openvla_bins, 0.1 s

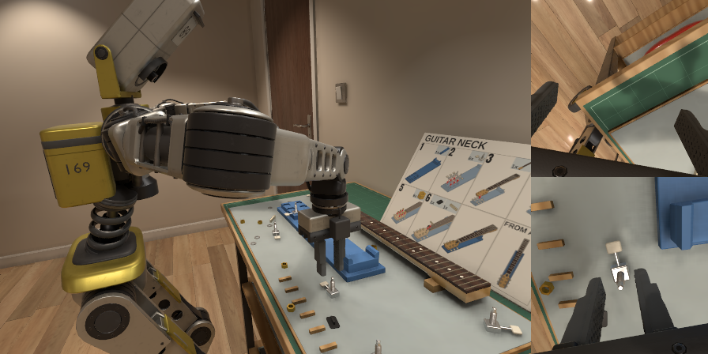R 128 177 600, 7 97 25, 93 -15 34, 29. L -91 -72 1229, 7 96 25, 87 6 -48, 110. Base. Camera 402, -8 -96 -26

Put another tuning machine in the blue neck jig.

129 133 127 128 128 128 67 128 128 128 128 128 128 255 128 128 128
